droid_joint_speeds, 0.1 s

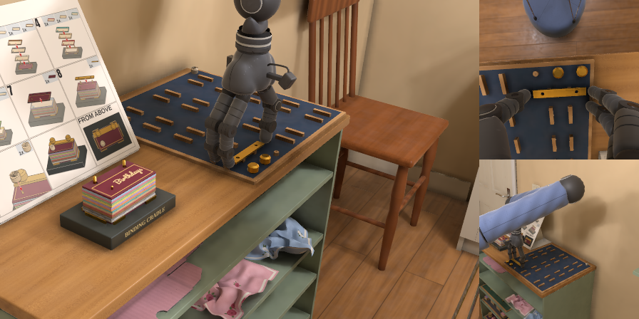R joints 115 32 -118 129 -66 8 112, 579 -116 833, 0 0 -100, 32 95 0, 104, tips 0 -64 177, 15 62 178, -15 63 178. Torso joints 562. Camera 264 880 1346, 27 -84 -46, -94 -34 7

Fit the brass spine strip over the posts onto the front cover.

[-0.03, -0.01, -0.01, -0.02, 0.01, -0.02, -0.01, 0.32, 0.000, 0.000, 0.000, 0.000, 0.000, 0.000, 0.000, 0.000, 0.000, 0.000]
